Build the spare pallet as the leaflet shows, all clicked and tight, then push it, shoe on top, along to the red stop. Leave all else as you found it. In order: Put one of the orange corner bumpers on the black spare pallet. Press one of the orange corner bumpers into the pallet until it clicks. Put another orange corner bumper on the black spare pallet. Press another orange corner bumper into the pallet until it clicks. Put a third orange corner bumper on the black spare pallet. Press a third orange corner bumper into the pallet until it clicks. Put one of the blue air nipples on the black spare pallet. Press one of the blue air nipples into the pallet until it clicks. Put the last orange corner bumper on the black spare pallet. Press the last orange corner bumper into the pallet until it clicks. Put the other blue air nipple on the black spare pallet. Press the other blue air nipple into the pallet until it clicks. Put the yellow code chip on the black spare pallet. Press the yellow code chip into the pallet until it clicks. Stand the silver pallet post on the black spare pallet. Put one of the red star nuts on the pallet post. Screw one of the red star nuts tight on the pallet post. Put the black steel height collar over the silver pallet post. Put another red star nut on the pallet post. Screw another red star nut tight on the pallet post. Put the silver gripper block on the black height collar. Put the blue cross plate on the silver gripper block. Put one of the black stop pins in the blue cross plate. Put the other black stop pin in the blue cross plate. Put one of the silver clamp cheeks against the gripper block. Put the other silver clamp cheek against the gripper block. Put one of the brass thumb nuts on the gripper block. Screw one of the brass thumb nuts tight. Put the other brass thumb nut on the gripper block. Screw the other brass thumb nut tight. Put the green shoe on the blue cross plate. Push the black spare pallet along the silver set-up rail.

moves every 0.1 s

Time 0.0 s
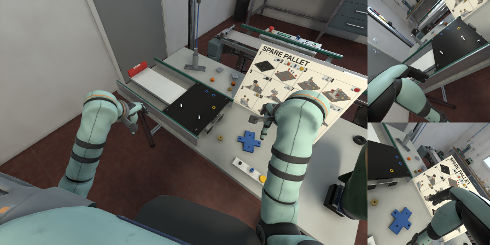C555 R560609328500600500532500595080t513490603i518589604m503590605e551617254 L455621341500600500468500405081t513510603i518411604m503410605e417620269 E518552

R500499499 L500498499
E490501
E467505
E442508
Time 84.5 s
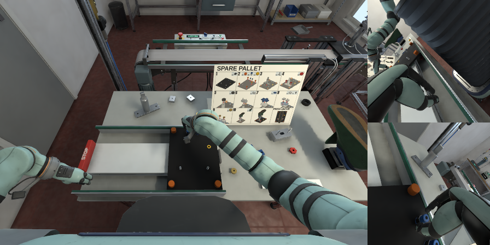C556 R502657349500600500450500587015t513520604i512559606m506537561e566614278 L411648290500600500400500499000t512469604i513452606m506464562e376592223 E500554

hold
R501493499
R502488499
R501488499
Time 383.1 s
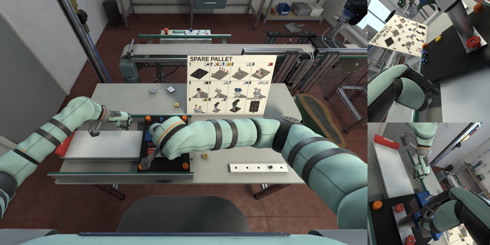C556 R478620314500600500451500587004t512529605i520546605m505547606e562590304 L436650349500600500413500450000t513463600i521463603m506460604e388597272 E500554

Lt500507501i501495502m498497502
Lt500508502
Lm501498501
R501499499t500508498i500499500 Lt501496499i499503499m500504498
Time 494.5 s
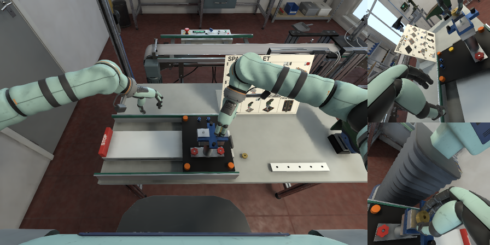C556 R530617324501600500436501424019t512521605i520553606m505552606e600567300 L467617349500600500413500451046t513490605i520432606m505431605e388566295 E500554

R502499499500554500500t502513498i499495499m500497498
R501499500501555501500t503518496i499492498m500494497
R501499499501554501500t503517495i498492497m500492496
R501499498501554501500i498491497e521497476
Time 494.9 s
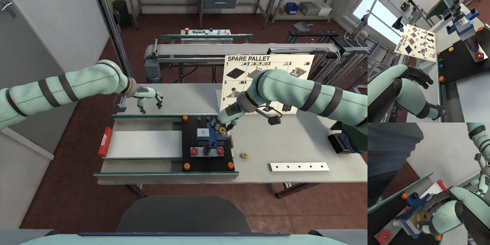C556 R530617325501600500400501496016t512524605i521553606m505553606e613567288 L467617349500600500413500451046t513490605i520432606m505431605e388566296 E500554

R500499498500554501500m500491496
R500499498500553501500
R500499498501553500500
R500499498501555500500e487527503
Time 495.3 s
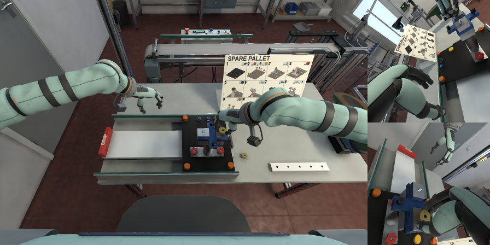C556 R530617325502600499429502571016t512524605i520554606m506553605e616569283 L467617349500600500413500451046t513490605i520432606m505431605e388566296 E500554

R500499498501555501500
R500499498501555501500
R499499499501549500500
R499498499501529499500
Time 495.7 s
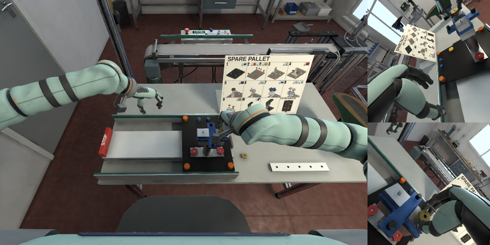C556 R530617325499600499502501600016t513524604i520554606m506553605e604582290 L467617349500600500413500451046t513490605i520432606m505431605e388567296 E500554

hold
hold
R500498499501500499500t503512497i499492498m499493497
Rt501506499i499496499m500496499
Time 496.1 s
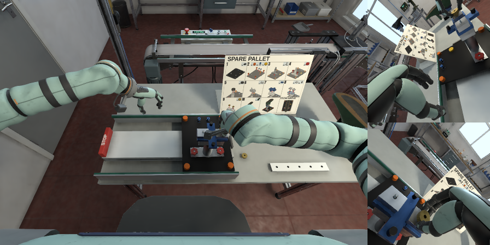C556 R530617325500600500510500599017t512524605i520553606m506553605e601583291 L467617349500600500413500451046t513490605i520432606m505431605e388567296 E500554

R499499499500495500500t499500500i499500500m501500500
R500499499499476500500t500499500i500501500m500501500
R500499498499456499500t500499500i500502500m500502500
R500499498500447500500t500498500i500502500m500502500
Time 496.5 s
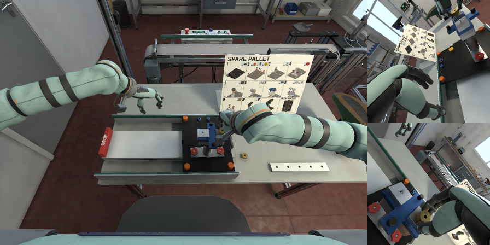C556 R530618325501600499475501597020t512522605i520555606m506555606e609578287 L467617349500600500413500451046t513490605i520432606m505431605e388567296 E500554

R500499498500445501500t500497500i500503500m500503500
R500498499500445501500t500494499i500508499m500507499
R500497500500446501500t500496500i500506500m500507499
R500498501500447501500i500504500m500505499
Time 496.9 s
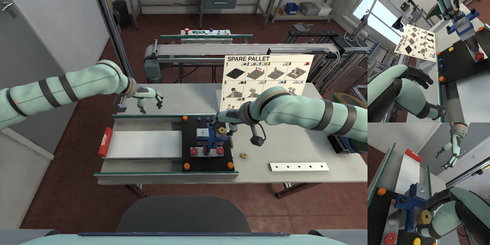C556 R530618324502600500411502546031t512517604i520562605m506561605e616567284 L467617349500600500413500451046t513490605i520432606m505431605e388567296 E500554

R500498501499447501500m500501500
R499498500499446501500i500499500m500499500e481505522
R499498499499445501500t501500500
R499498499499445500500
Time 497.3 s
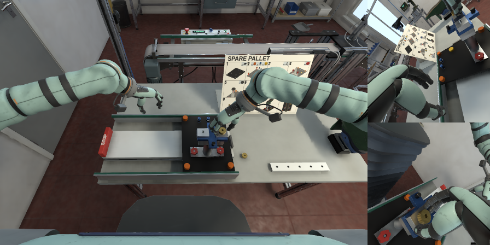C556 R530617325501600501406501466033t512517605i520562606m506562605e609566292 L467617349500600500413500451046t513490605i520432606m505431605e388566296 E500554

R499497499499445499500t500504499i500496499m500498500
R499498498499446499500t500506499i500493499m500495500
R499498498500450499500t500505500i500494500
R499498499500470499500t500504500i500496500m500495500
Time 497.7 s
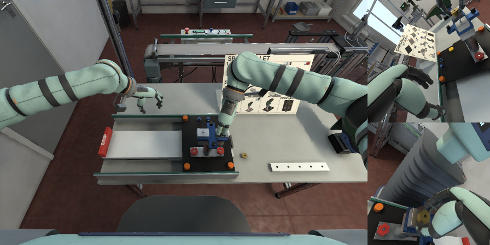C556 R530617325500600501460501408023t513521604i520556605m506559605e595565304 L467617349500600500413500451046t513490605i520432606m505431605e388566296 E500554

R500498499500495499500t500503500i500496500m500495500
R501498498500522500500t500504500i499500500m500495500
R502499498500543500500t500499500m500495500
R502499499500552500500i500501500m500495500
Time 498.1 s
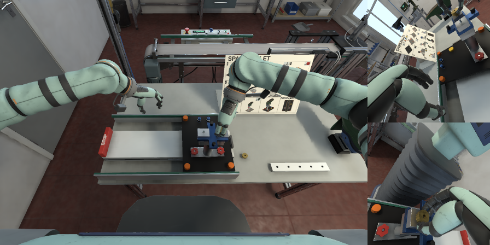C556 R530617324501600500437501422020t512522605i520556606m506554605e600566301 L467617349500600500413500451046t513490605i520432606m505431605e388566295 E500554

R502499499500554500500t502504499i500497499m499499499
R501499498500555501500t501510498i500494499m499496498
R500499499501555501500t502515496i499492498m499493496
R500499499501554501500
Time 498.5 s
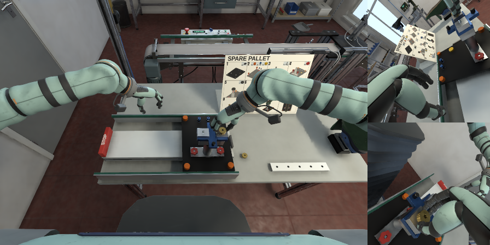C556 R530617325502600500400502495018t512523604i520554605m505554605e613565289 L467617349500600500413500451046t513490605i520432606m505431605e388566296 E500554

R500499498501553501500t502514496i499493498m500492497
R500499498500553501500e507508487
R500498498500554501500
R499498498501555501500i499493498
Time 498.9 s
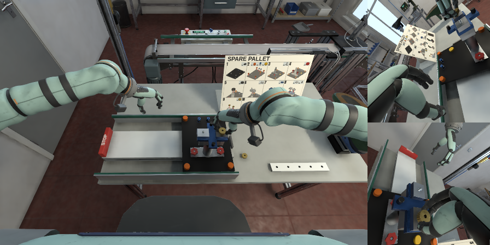C556 R530618325501600499428502569017t511524604i520554605m505554605e616568283 L467617349500600500413500451046t513490605i520432606m505431605e388567296 E500554

R499498498502555501500
R499498499501554500500
R499498499501551499500
R498498499502531499500
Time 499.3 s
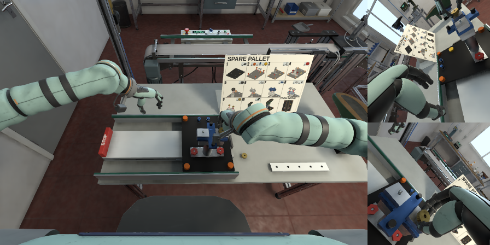C556 R530617325500600499501501600017t511524604i521554605m506553605e604579291 L467617349500600500413500451046t513490605i520432606m505431605e388567296 E500554

R498498499501510499500
Rt505513496i498493498
hold
Rt504510497i499494498m500495498
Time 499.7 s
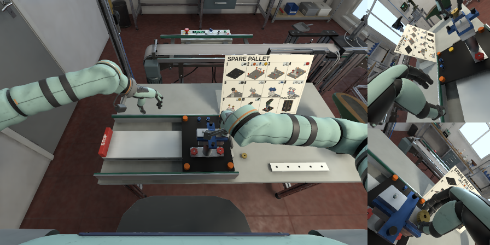C556 R530617325500600500510500600017t511524604i520554605m505553605e602580293 L467617349500600500413500451046t513490605i520432606m505431605e388567296 E500554

Rt500504499i500498499m500498499
R499499499500495500500t499500500i501500500m500501500
R500499499500476500500t499499500i500501500m500502500
R500498499500456500500t499499500i500502500m500502500
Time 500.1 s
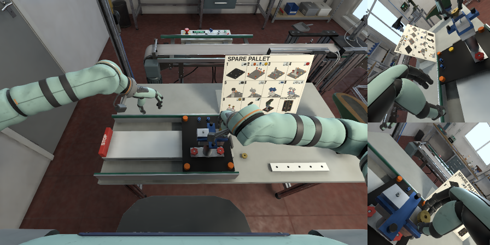C556 R530618325501600499494501600020t511522604i521555605m505555605e606578290 L467617349500600500413500451046t513490605i520432606m505431605e388567296 E500554

R501499498500447500500t499498500i500503500m500502500
R501499499500445501500t500495500i500506500m500507500
R501498499500446501500t501495500
R501498500500446501500t502497500
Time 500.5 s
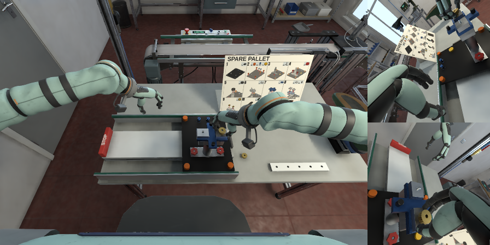C556 R530618324502600500422502563029t510518604i521560605m505561605e616567284 L467617349500600500413500451046t513490605i520432606m505431605e387567296 E500554

R500498501500446501500m500501500
R499497501499447501500i499501500
R499498500499446501500
R499498499499445501500t501500500
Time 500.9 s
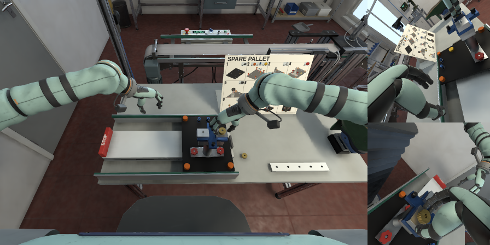C556 R530618325501600501401501486031t512517604i520561605m505562605e612563290 L467617349500600500413500451046t513490605i520432606m505431605e388567296 E500554

R499498499499446500500
R499498499499446499500t501502500i500498500m500497500
R499498498499446499500t500504500i500495500m500495500
R499498498500450499500m500495500
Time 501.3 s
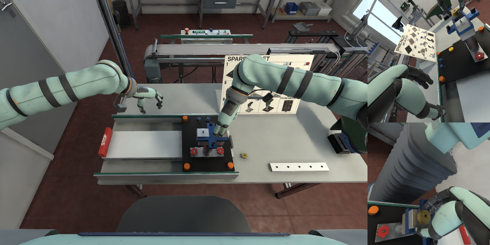C556 R530618325500600500444500417028t513519604i520560605m505559605e598564302 L467617349500600500413500451046t513490605i520432606m505431605e388566296 E500554

R500498499500469499500t500504500i500495500m500495500
R501498499500494499500t500503500i500495500m500495500
R501499498500523500500t500503500i501500500m500495500
R502499498500544500500t500503501i500501500m500494500
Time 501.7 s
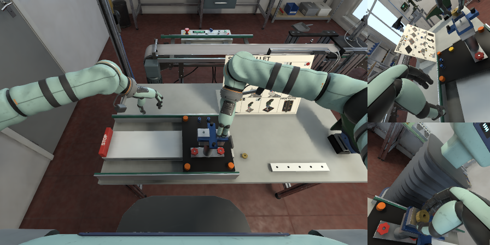C556 R530617325500600500453501412020t512522604i520555606m505554606e596564304 L468617349500600500413500451046t513490605i520432606m505431605e388566295 E500554

R502499499500552500500t501500500i500499500m500499500
R502499499500554500500t502506498i499495499m500497498
R501499499501555501500t502511497i499493499m500494497
R501499499501555501500t502514496i499492498m499491496
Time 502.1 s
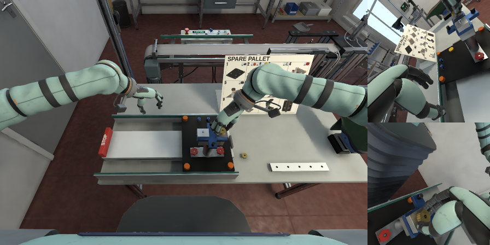C556 R530618325502600500403502474018t512523604i520555605m506554606e610564292 L467617349500600500413500451046t513490605i520432606m505431605e388567296 E500554

R501498499501554501500
R501499499501553501500i499492498
R500499498500553501500e507509488
R500498498500554501500
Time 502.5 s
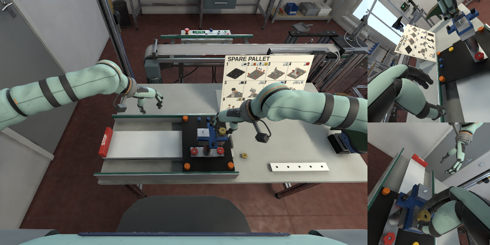C556 R530618325502600499415502553017t513524604i520554605m505553606e617563285 L467617349500600500413500451046t513490605i520432606m505431605e388567296 E500554

R500498498501555501500
R500498499502555501500
R500498499502555500500
R500498499501551500500
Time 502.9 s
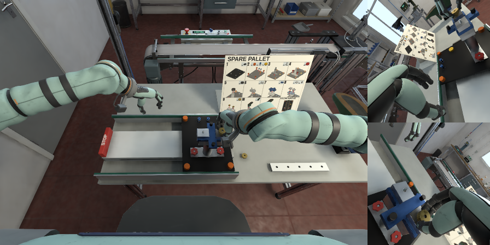C556 R530618325500600499483501598017t513524604i520554606m505553605e609574289 L467617349500600500413500451046t513490605i520432606m505431605e388567296 E500554

R499498499501531500500
R499498499501510499500
R500498499501502499500
Rt502511497i499494498m500493497
